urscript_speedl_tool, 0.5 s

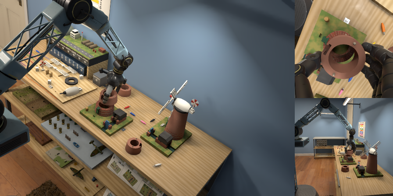R -55 966 1312, -19 98 7, 24 -2 97, 96, tips 0 -62 176, 30 49 178, 0 58 178, -30 50 178. Base. Camera 1106, 11 58 80, 98 -18 0

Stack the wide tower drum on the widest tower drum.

speedl(in_tool([0.015, -0.016, 0.022, 0.02, 0.02, -0.10]), a=5)
rq_move(119)
set_thumb([0.000, 0.000, 0.000])
set_index([0.000, 0.000, 0.000])
set_middle([0.000, 0.000, 0.000])
set_ring([0.000, 0.000, 0.000])
set_base([0.000, 0.000, 0.000])
